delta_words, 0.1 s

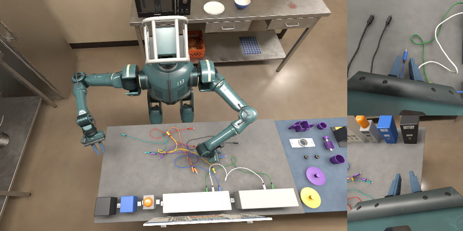R -436 983 266, 23 77 -60, -94 0 -35, 23. L 267 1115 277, 62 78 6, 10 -1 -99, 22. Base. Camera 1159, -2 89 45, 100 2 0

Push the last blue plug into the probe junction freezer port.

R right 0 L right 14 down 17 tipaway 0 B500500500
